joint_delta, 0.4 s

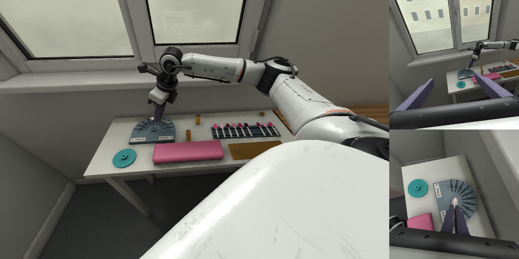R joints 86 49 -81 95 -97 74 15, 576 -209 105, 33 21 -92, 52 -85 -1, 6. L joints 25 52 48 144 -71 94 17, 327 237 367, 70 -64 -33, -67 -74 2, 128. Torso joints 277. Base. Head -40 45. Camera 133 -52 469, 55 -45 -71, -64 -77 0

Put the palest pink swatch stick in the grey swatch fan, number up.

R499326506286532492324494 L500500500500501500500500 B500500500 E501500
